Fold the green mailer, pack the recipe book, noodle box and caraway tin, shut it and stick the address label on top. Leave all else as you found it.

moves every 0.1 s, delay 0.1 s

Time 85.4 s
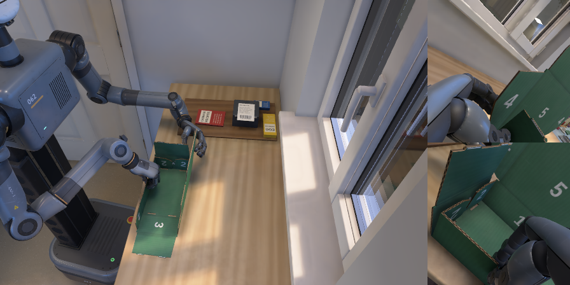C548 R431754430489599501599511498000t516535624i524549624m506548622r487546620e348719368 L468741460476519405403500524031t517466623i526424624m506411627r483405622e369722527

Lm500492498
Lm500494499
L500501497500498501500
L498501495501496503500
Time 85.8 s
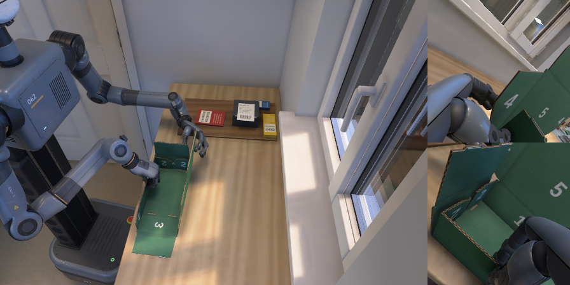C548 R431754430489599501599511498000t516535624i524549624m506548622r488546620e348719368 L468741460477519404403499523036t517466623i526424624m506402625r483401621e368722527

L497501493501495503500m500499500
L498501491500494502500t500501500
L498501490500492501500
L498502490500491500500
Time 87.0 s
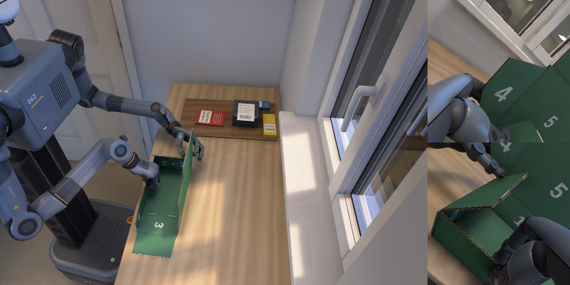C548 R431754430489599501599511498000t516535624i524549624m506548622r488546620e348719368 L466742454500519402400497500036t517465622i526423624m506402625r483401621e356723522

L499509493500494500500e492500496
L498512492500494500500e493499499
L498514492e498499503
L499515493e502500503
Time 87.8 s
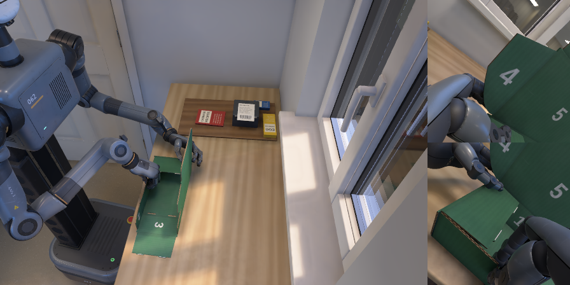C548 R431754430490599501599510498000t516535624i524549624m506548622r487546620e348719368 L464748450507518402400497493034t520463622i526423625m506402625r483401621e354723522

hold
Rt504529488i499484493
R500507499t502514495i499492497m500499499r500499500
R499505499t500499500i500501500m500501500r500501500
R498503499
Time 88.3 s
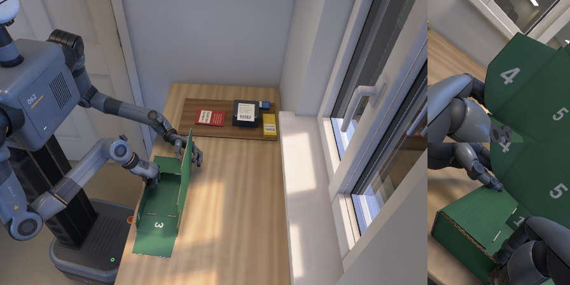C548 R431754430490599501599510498000t516535624i524549625m506549623r487546620e348719368 L465748450506519402400497493034t520464622i526423625m506402625r483401621e354723522

R496501500t500499500i500502501m500502500r500502500
R496488501500498500500t500498500m500502500r500503500
R498471503500494500500t500497500i500503500m500504500r500504500
R503466507501484499500t500493500i501513499m500511501r499509500
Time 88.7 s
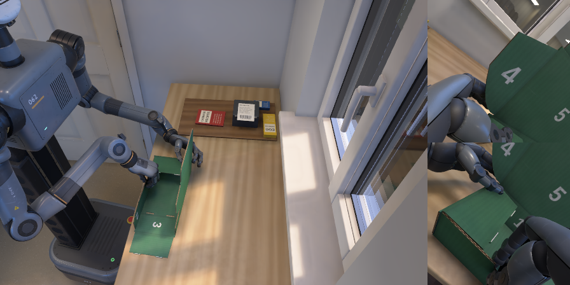C548 R430750431489599500599511500003t516532624i524552625m506551622r487549620e347719368 L465749450506519402400496493036t521466623i526424624m506402625r483401621e354723522

R507476513502473499500t500489500i502522497m500512501r499514501
R510487516502467499500t500486499i502523498m500514501r498518501
R510493517502465499500t500484499i502520499m500515501r498519501e523484484
R509497517503464498500i501511501m500518501e524483484
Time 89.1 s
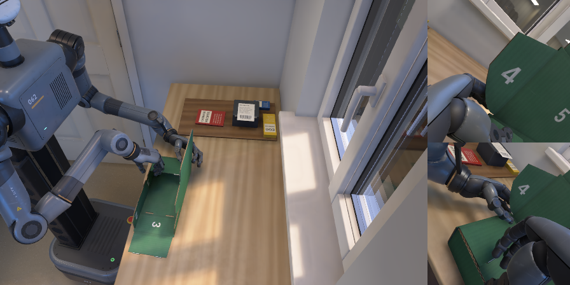C548 R433740437492600498588508546038t516517623i526575624m506568624r486568621e357713361 L465749450506519402400496493036t521466623i526424624m506402625r483401621e354723522

R508499517503464498500t500495500r499511500e524483488
R507501517503465499500r499508500
R507502517503465499500
R507503517503464498500
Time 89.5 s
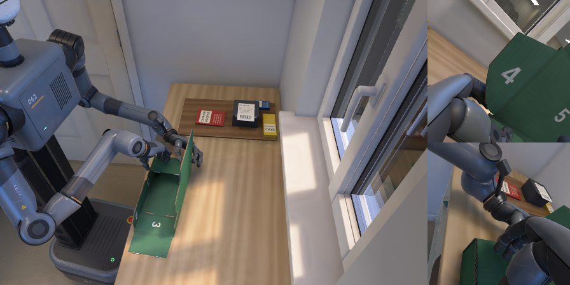C548 R436740444496600498557504582052t516512623i527581624m506581624r484580621e366708358 L465749450506519402400496493036t521466623i526424624m506402625r483401621e354723522

R507503517503464498500
R506502514502470499500
R504502510502479499500
R502501506501488500500
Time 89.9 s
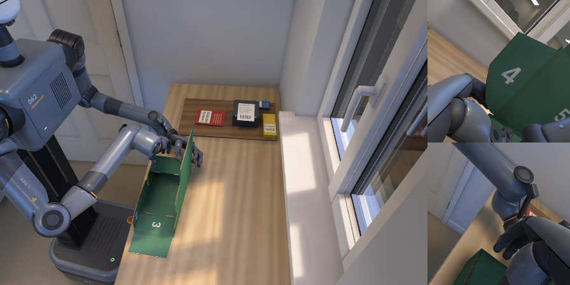C548 R438741451499600500513500599052t516512623i527581624m506581624r484581621e379701359 L465749450506519402400496493036t521466623i526424624m506402625r483401621e354723522

hold
hold
hold
hold
R501502500
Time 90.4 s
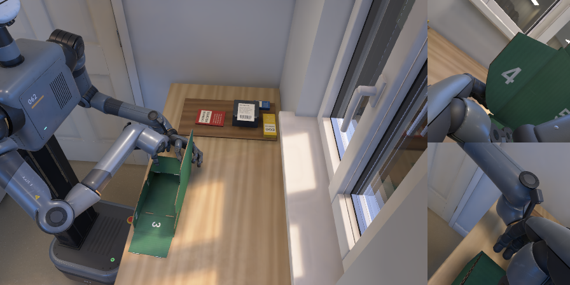C548 R439741452499600500506500600052t516512623i527581624m506581624r484581621e381699361 L465749450506519402400496493036t521466623i526424624m506402625r483401621e354723522

R500511501500501500500
R499520501500502500500
R499524501500502500500
R499523501500502500500
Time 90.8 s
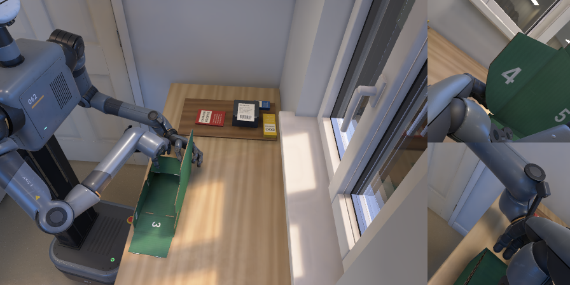C548 R438747452499600500508500600052t516512623i527581624m506581624r484581621e380701362 L465749450506519402400496493036t520466623i526424624m506402625r483401621e354723522

R499515501t501500500
hold
R500502500
hold
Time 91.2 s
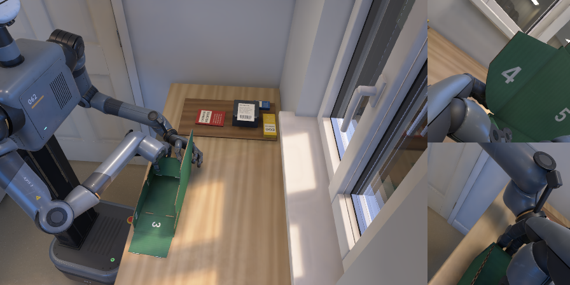C548 R438751452499600500510500600052t516512623i527581624m506581624r484581621e379703363 L465749450506519402400496493036t519466623i526424624m506402625r483401621e354723522

R500502500t501503500i500497500m500497500r500497500
R500504501t501505500i500495500m500495500r500495500
R500506502
R500507502t501500500i500495500m500495500r500495500
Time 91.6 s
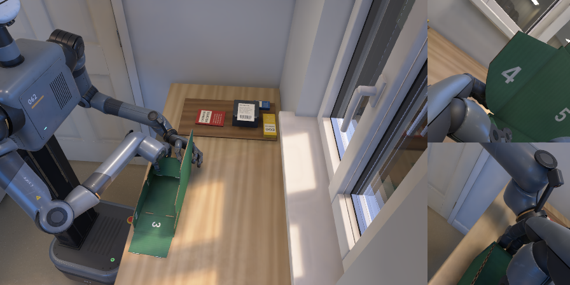C548 R438752453499600500510500600047t516514623i526578624m506578624r485578621e379703363 L465749450506519402400496493036t519466623i526424624m506402625r483401621e354723522

R500507502i500501500m500495500r500495500
R500507502m500495500r500495500
R500506501m500495500r500495500
Rt500504500i500498500m500501500
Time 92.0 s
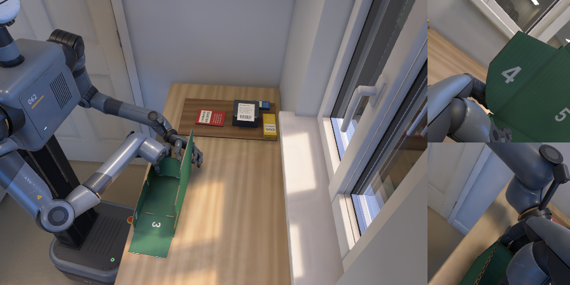C548 R438755453499600500510500600045t517513623i526578624m506572625r485572621e379704364 L465749450506519402400496493036t519466623i526424624m506402625r483401621e354723522

Rt500508500i500495500m500500499
R500500500t501509500 L500500500
Ri500496500m500498500
Ri500497500m500497500
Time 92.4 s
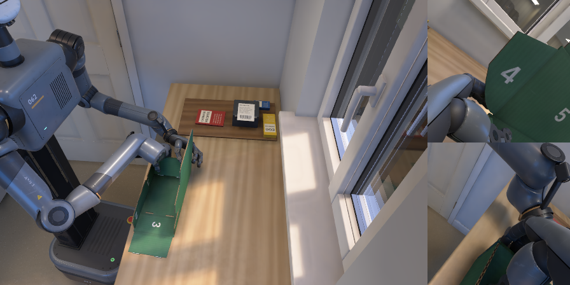C548 R438755454499600500510500600039t517517623i526574625m506572624r485570621e379704364 L465749449506519402400496493036t518466623i526424624m506402625r483401621e354723522

Rt500506499i500496499m500496500r500498500
Rt500508499i500495499m500496499
Rt500509499m500495499r500498499
Rt501509499i500495499r500497499
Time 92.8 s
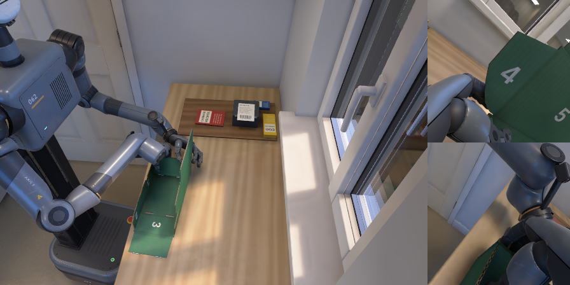C548 R438755454499600500510500600035t517520623i526572624m506571624r485569621e379704364 L465749449506519402400496493036t518466623i526424624m506402625r483401621e354723522

R501500500t501509498i500494499m500495499 L499502501
R502500501500501499500t501509498i500493499m500494499 L498503502
R502502502t500509498m500494499r500498500 L498502503
R501504502t500509499i500493499m500494499r500497500 L499502502
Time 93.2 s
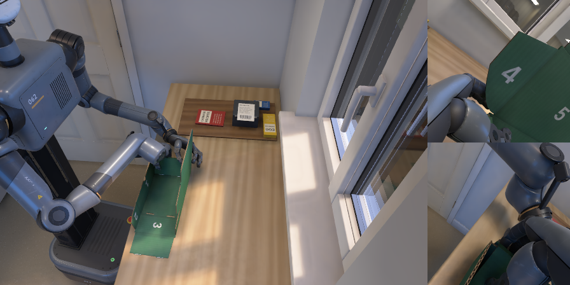C548 R439755454500600500510500599026t517525622i525568624m506567624r486567620e379704364 L464749450506519402400496493036t519465623i526423625m506402625r483401621e354723522

R501506502t500510499i500493499m500494499r500499500
R501507502t500510498i500493499m500494499r500499500
R501507503t500510498i499492499m500493499r500499500
R501507503t500510497i499492498m500493498
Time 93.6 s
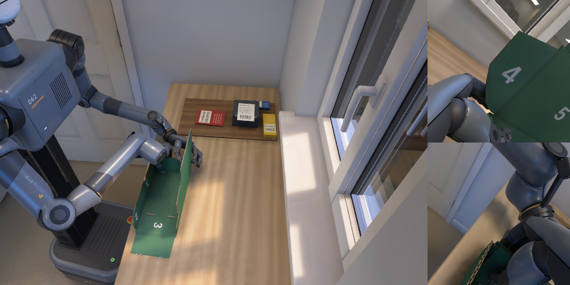C548 R439757455500600500510500599014t517532622i525563623m506562623r486565620e379705366 L464749450506519402400496493036t519465623i526423625m506402625r483401621e354723522

R501508503t500510497i499492498m500494498r500499500
R501509504t500513496m500494498r500498500
R501511504t500515496i500493498
R501512504t501516495
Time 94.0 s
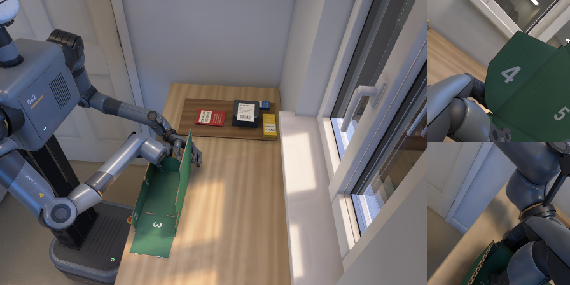C548 R439758456500600500511500599011t517531622i525560623m506559623r486564620e379705367 L464749450506519402400496493036t519465623i526423625m506402625r483401621e354723522

Rt502519494i499492497m500496499r500498500
R500509502
Rt503520493i499491497r500498500
Rt503521493m500495499r500498499
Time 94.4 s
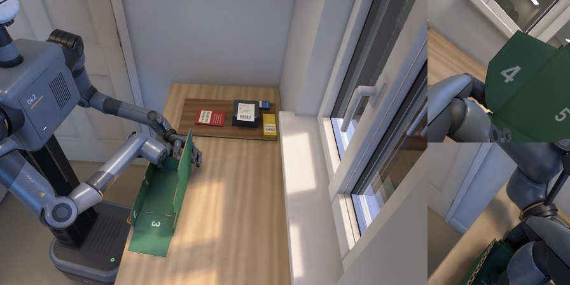C548 R440759457501600500511500599011t517531622i525560623m506559623r486562620e379705368 L464749450506519402400496493036t519465623i526423625m506402625r483401621e354723523

Rt503522493i499490497r500498499
R499507500
R499505499
R499503498
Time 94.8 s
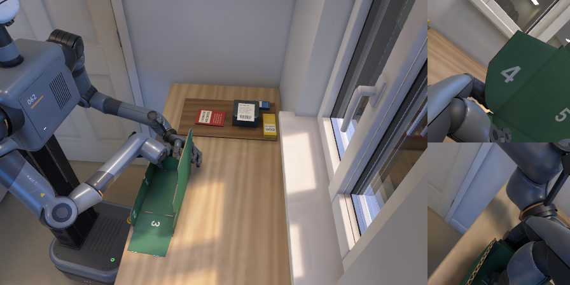C548 R440759457501600500511500599010t517533622i525560623m506559624r486560620e379705368 L464749450506519402400496493036t519465623i526423625m506402625r483401621e354723523

R499502497
R499502498i499488496m500493497
Rt503521492i499485495m500490496r500499500
hold
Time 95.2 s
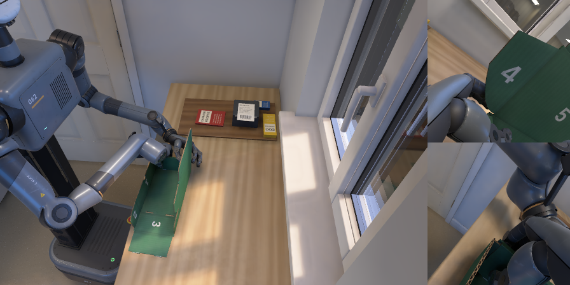C548 R439759457500600500510500599007t517536622i525560623m506560624r486560620e379705367 L464749450506519402400496493037t519466623i526424624m506402625r483401621e354723522

R500501499 L500502501
R500501499
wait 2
Rt503517493i499489496m500492497
Rt502513495i499491497m500493498
Rt502511497i499492498m500494498r500501501
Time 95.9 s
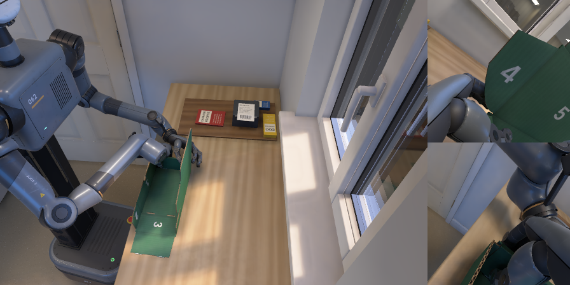C548 R439759457500600500510500599004t516537622i525558624m506558624r486559620e379705367 L464749450506519402400496493037t519466623i526424624m506402625r483401621e353723522

Rt502509497i499493498m500494498
Rt502508498m500495498
Rt502507498i500494498
Rt502506498i500495498r500499500
L500505501
R500503499 L500508501
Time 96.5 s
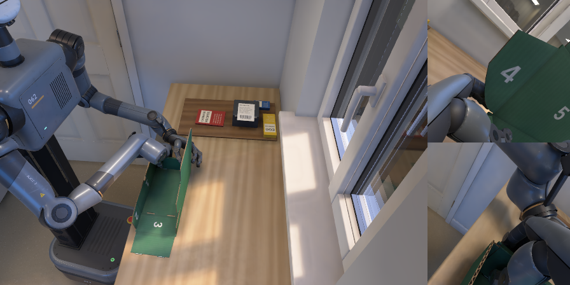C548 R439759457500600500510500599005t517536622i525558624m506557624r486560620e379705367 L464749450506519402400496493037t519466623i526424624m506402625r483401621e353723522

Rm500496499 L500510501
Rt502506498i500496499 L500512501
R500504498 L500514501i500499500
L500515501i500501500
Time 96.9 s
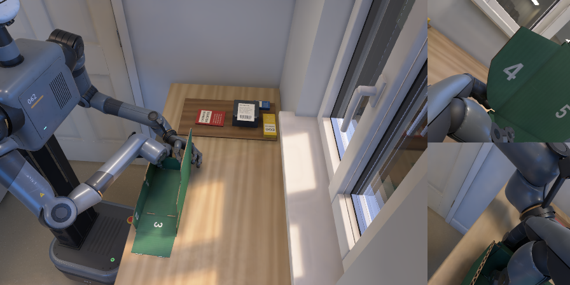C548 R439759457500600500510500599005t517535622i524558623m506557624r486559620e379705367 L464750450506519402400496493037t524467623i526424624m506402625r483401621e354723522

hold
hold
hold
hold
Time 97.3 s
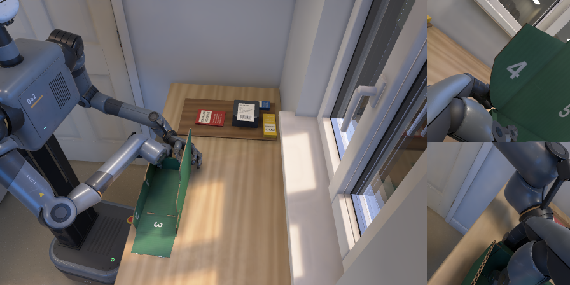C548 R439759457501600500510499599005t517536622i525558624m506557624r486559620e379705367 L464751450506519402400496493037t528467623i526424624m506402625r483401621e355723523

hold
R502501500500500500500 L502501500500500500500
hold
hold
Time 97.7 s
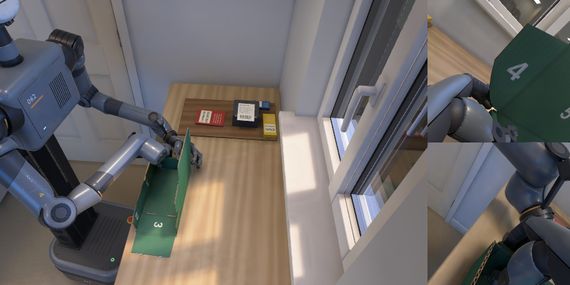C548 R439759457501600500510499599005t517535622i524558624m506557624r486559620e379705367 L464751450506520402400495493037t526467623i526424624m506402625r483401621e354723523

L501505500
hold
R501502499 L501507501
R501503498500500501500 L500513501500500499500
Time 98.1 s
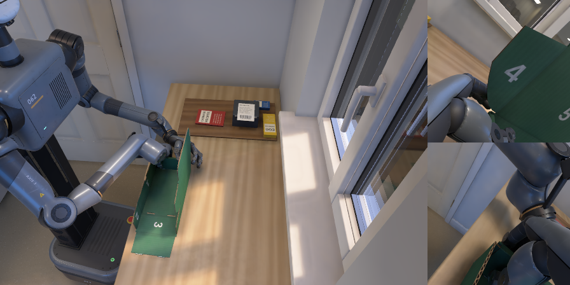C548 R439759457501600500510499599005t517535622i524558624m506557624r486559620e379705367 L464750450506519402400495493038t523468623i526424624m506402625r483401621e354723522

R501504498499500501500 L499517502500500498500
R501504498499500501500
hold
L500512501
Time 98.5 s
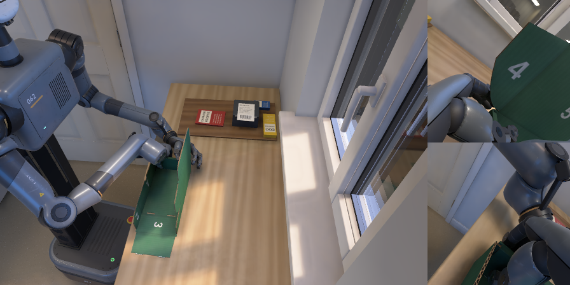C548 R439759457500600500510500599005t517535622i524558624m506557624r486559620e379705367 L464752450507518402400496492037t528467623i526424624m506402625r483401621e355723523

Rt501506499
Rm500495499
hold
Rt501504499i500497499m500497499 L500510501t488516500i500499500m500504500r500505500
R502502499t500501500i500499500m500500499 L500505501m500510500r501510500
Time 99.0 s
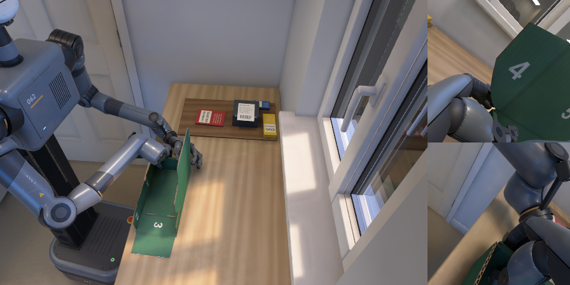C548 R439759457500600500510500599005t517535623i524558624m506557625r486559620e379705367 L464752450507519402400496492038t529467623i526424624m506402625r483401621e355723523

Rt500499500i500501500m500501500r500501500 L500499501m500512500r501512500
R502501499t500498500i500502500m500502500r500502500 L499494501m500512500r501512500
R500499499t500498500i500502500m500502500r500503500 L498491501m500512500r501512500
R500498500t500497500i500502500m500502500r500503500 L499488501t495501500i500501500m500499500r501509500
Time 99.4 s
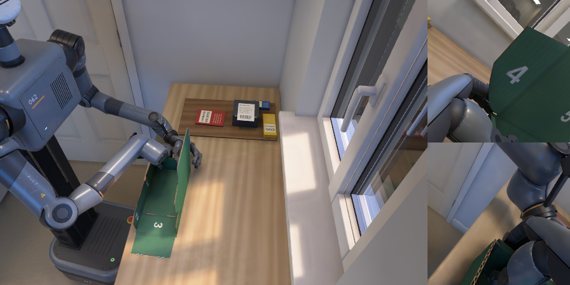C548 R440760456500600500510500599008t517534623i525559624m506559625r486560620e379705367 L465750450506519402400496493044t522480623i526424624m506414625r484413621e354723523

R500494501t500492500i501508500m500510499r499508500 L501487506t498495500i500503500m500497500
R500483501t500492501i501509501m500511500r499509500 L505491520t500489499i500506500m500497500
R500475500t500493501i501508501 L507493533t500503500i500499500m500502500r500501500
R500472500 L507494537m500505500
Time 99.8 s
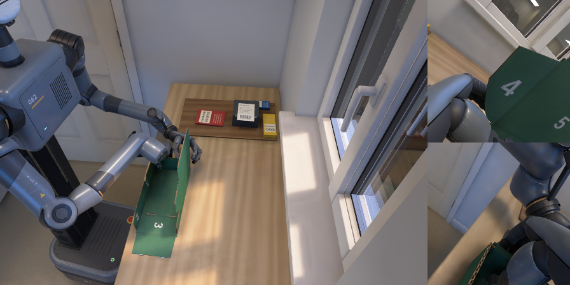C548 R439756456500600500510500599022t517527623i525566624m506567624r486567620e380704366 L465746454507519402400497492040t517477623i526427624m506415625r485422621e354722526

R500473500t500498500m500501500 L507494537m500505500
R501472500t500498500 L507495537i500498500m500505500
R500476492500503500500 L504494532504504497500m500504500
R497486471500509500500 L496491519514513490500
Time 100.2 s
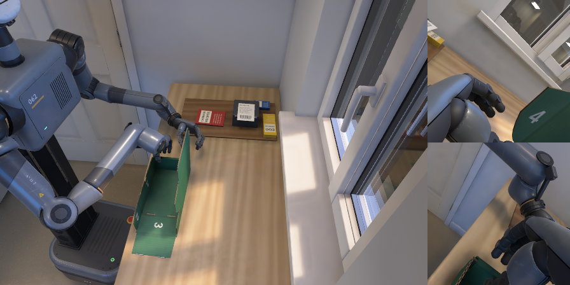C548 R439744456500600500510500599030t517524624i526570625m506571624r485571620e382701364 L469743470507519402400497493044t517483623i526424625m506420625r485423621e355719533

R494494452500514501500 L489489507523521485500
R493496445500516500500 L486489501526524482500
R494496445500516500500 L485489500526524482500
R495496446500515500500 L485489501526523482500
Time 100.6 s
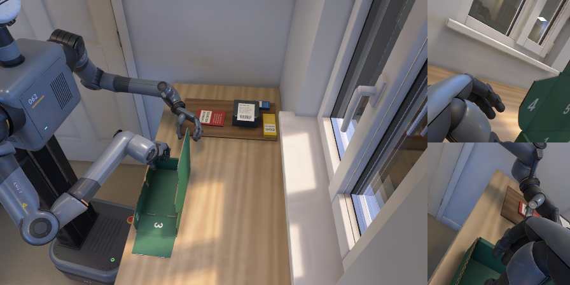C548 R437739439500600500528500596031t517523624i526570625m506571624r485571620e371700352 L464740476488547412404515521044t517484623i526423625m506423625r485423621e360714543

R495497448501514500500 L484490500527523483500
R494497447501512500500 L482491495528523483500
R494496446501511499500 L479493487528520483500
R495496445502511499500 L473496474529516484500
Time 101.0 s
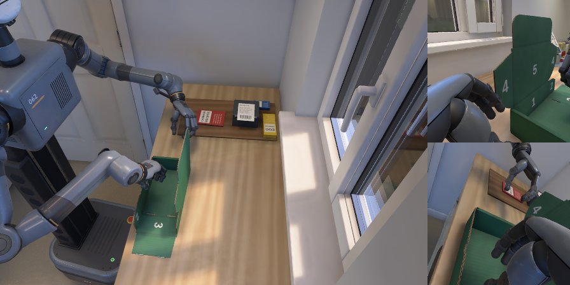C548 R435737415501600502548498588031t517523624i526570625m506571624r485571620e353695339 L457736477480582446424522561044t517484623i526423625m506423625r485423621e368706554

R495497450502510499500 L469499463528510487500
R497498464501507500500 L470502454523501490500
R498499479500504500500 L472505450517492493500e510527468
R500500491 L473507449513485495500e504535454
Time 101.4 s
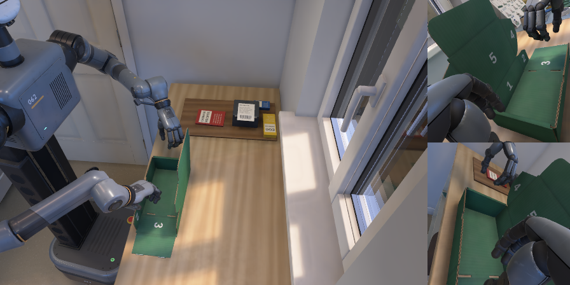C548 R433735395503600504560495580031t517523624i526570625m506571624r485571620e339687332 L445737463492599485437507578044t517484623i526423625m506423625r485423621e374705554

L472508451510478497500e500535446
R500500500 L470509452507470500500
L472508458504469501500
L479505469502476500500
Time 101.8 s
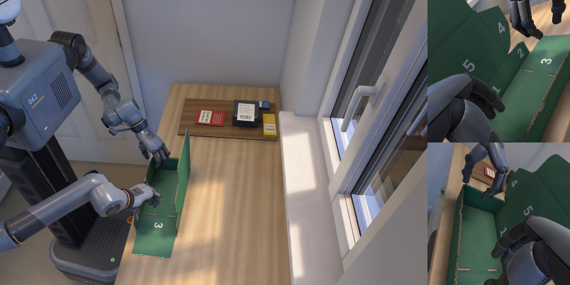C548 R433735393503600504561495579031t517523624i526570625m506571624r485571620e338686331 L432740443497600500415498553044t517484623i526423625m506423625r485423621e374720531

L488504482500484500500
L496502493
L499501500500498500500
L500501501
